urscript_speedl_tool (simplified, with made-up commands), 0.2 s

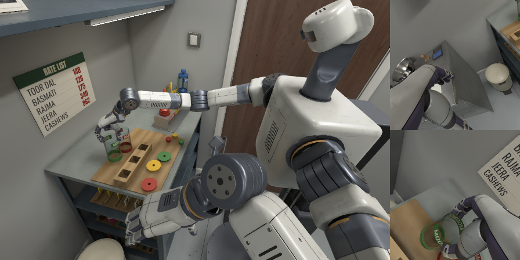R -341 587 666, 0 100 0, -99 0 -10, 60, tips 15 10 124, 24 84 125, 6 85 125, -10 40 60, -21 40 55. L -34 404 192, 0 100 0, 100 0 -8, 96, tips 15 12 123, 21 -106 124, 4 -106 125, -13 -107 122, -28 -104 102. Base. Camera 1589, 4 61 79, 100 -7 0

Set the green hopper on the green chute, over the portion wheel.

right: speedl(in_tool([0.000, 0.000, -0.022, 0.00, 0.00, 0.00]), a=5)
right: rq_move(135)
right: set_thumb([0.000, 0.000, 0.000])
right: set_index([0.000, 0.006, 0.004])
right: set_middle([0.000, 0.000, 0.000])
right: set_ring([0.000, 0.004, -0.008])
right: set_little([-0.002, 0.005, -0.009])
left: speedl(in_tool([0.000, 0.000, 0.000, 0.00, 0.00, 0.00]), a=5)
left: rq_move(0)
left: set_thumb([0.000, 0.000, 0.000])
left: set_index([0.000, 0.000, 0.000])
left: set_middle([0.000, 0.000, 0.000])
left: set_ring([0.000, 0.000, 0.000])
left: set_little([0.000, 0.000, 0.000])
set_base([0.000, 0.000, 0.00])
